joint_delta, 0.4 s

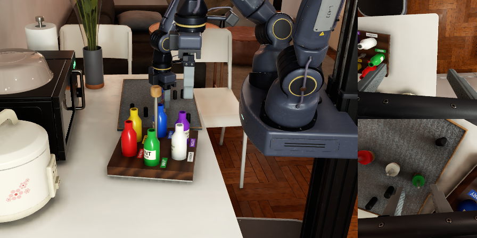R joints -14 47 -8 107 -27 32 -3, 442 -134 827, 0 0 -100, -58 81 0, 46. L joints 0 -2 -16 99 -20 78 -12, 349 383 1110, 0 0 -100, 0 100 0, 110. Torso joints 529. Base. Camera 348 1308 1474, 2 -90 -44, -100 -3 2

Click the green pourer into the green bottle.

R502554485494489450514500 B500500500
